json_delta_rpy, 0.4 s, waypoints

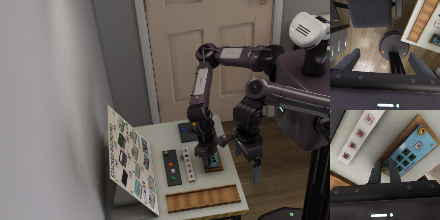R 374 -219 39, 0 0 -100, -84 -54 0, 16. L 403 193 442, 0 0 -100, 0 -100 0, 110. Base. Camera 877 1076 1532, -20 -74 -65, -94 33 -9

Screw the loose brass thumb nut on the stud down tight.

{"right": {"position": {"x": -12.6, "y": 21.8, "z": 0.2}, "rotation": {"roll": -0.1, "pitch": 0.0, "yaw": 0.0}}, "left": {"position": {"x": -0.1, "y": 0.1, "z": 0.0}, "rotation": {"roll": 0.0, "pitch": 0.1, "yaw": 0.0}}, "base": {"forward": 0.0, "left": -0.1, "turn_left": 0.0}}
